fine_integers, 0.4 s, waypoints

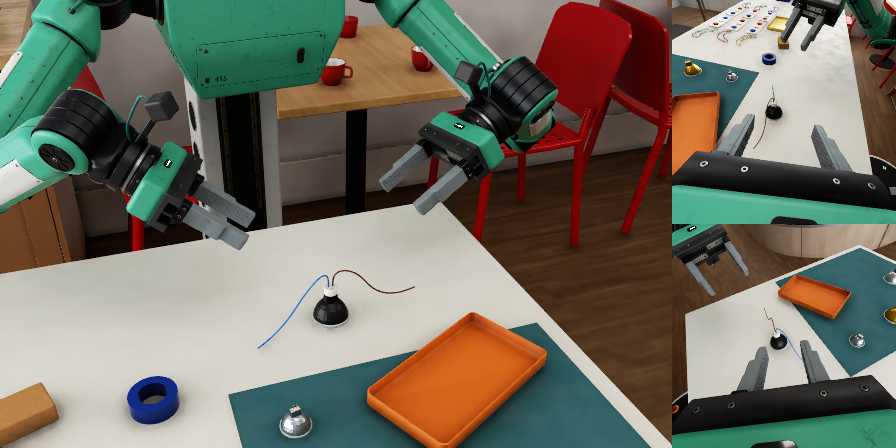R 622 -181 998, 36 75 -56, 91 -41 3, 42. L 609 47 990, 11 -86 -50, -99 -8 -8, 75. Camera 1302 -341 1415, -79 33 -52, 38 92 0
62236,-18083,99766,-20182,-13209,-10970,4228,60897,4671,98965,16366,-15923,10324,7500

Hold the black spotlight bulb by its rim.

63782,-12261,94478,-18308,-15910,-8656,4228,64105,-2830,91934,16926,-16029,8901,7500
